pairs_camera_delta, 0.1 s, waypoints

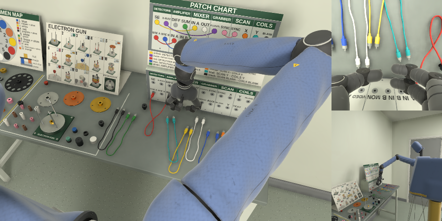R 79 -9 1202, 3 51 86, -96 -23 17, 14, tips 0 -19 159, 15 17 160, -15 18 160. Base. Camera 1843, 0 -66 -75

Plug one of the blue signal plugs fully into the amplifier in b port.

position x=+28 y=+13 z=-11 rotation rx=+0.2 ry=-0.6 rz=-0.2 grip=+1 thumb thumb_x=+0 thumb_y=+0 thumb_z=+0 index index_x=+0 index_y=+1 index_z=+0 middle middle_x=+0 middle_y=-1 middle_z=+0 | base forward=+0 left=+0 turn_left=+0.0
